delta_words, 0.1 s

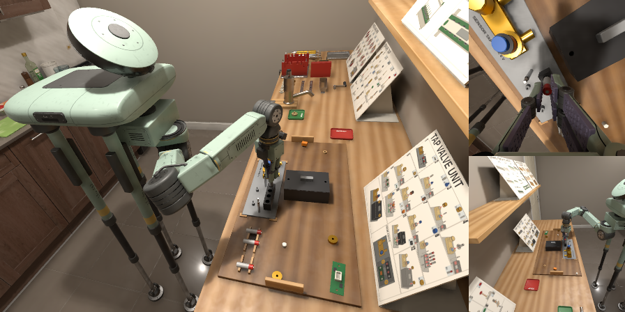R 53 620 694, 0 100 0, 71 0 -70, 12. Base. Camera 727, -7 60 80, 99 12 0

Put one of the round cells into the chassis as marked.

R down 6 close 3 B500500500
